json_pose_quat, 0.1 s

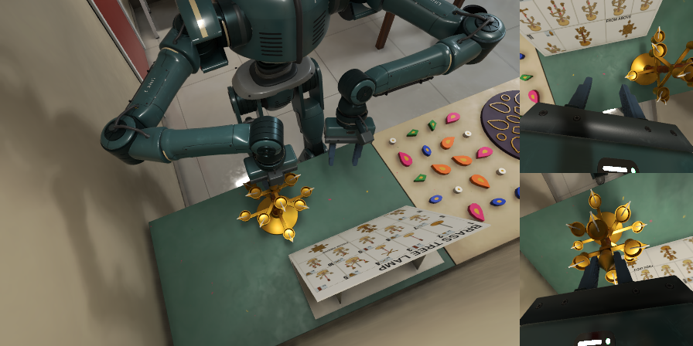R 405 -181 265, 0 0 -100, 7 100 0, 27. L 411 16 243, 31 -14 -94, -41 -91 0, 50. Base. Camera 691 -263 913, -45 8 -89, 36 93 -9
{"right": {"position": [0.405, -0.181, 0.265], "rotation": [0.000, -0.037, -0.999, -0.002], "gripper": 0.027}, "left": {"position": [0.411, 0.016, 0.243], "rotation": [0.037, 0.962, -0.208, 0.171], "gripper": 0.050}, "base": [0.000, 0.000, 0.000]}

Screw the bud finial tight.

{"right": {"rotation": [0.000, -0.278, -0.961, -0.002], "gripper": 0.000}}
